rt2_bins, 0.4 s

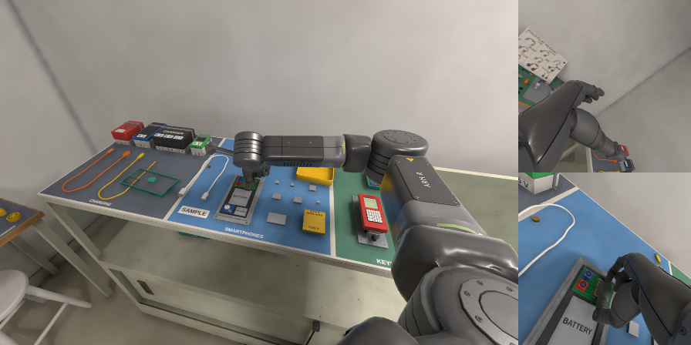R 517 -293 16, 5 4 -100, 70 -71 0, 16, tips 17 25 107, 17 67 108, 7 45 65, -10 41 58, -22 41 53. L 412 406 376, 80 -60 -1, -59 -80 -4, 96, tips 15 12 123, 21 -106 124, 4 -106 125, -13 -107 122, -28 -104 102. Base. Head -32 39. Camera 65 -44 473, 66 -41 -63, -52 -85 0

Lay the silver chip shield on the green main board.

0 129 128 130 128 128 128 252 128 128 128 128 128 128 128 128 128 128 128 128 128 128 128 128 128 128 128 128 128 0 128 128 128 128 128 128 128 128 128 128 128 128 128 128 128 128 128 128 128 128
